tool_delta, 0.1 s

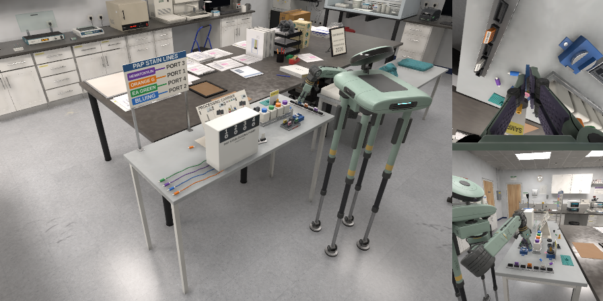R 561 1016 2239, -26 95 17, -26 10 -96, 6. Base. Camera 2023, 0 55 83, 100 1 0

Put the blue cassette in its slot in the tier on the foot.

R496532496497499481494 B500500500
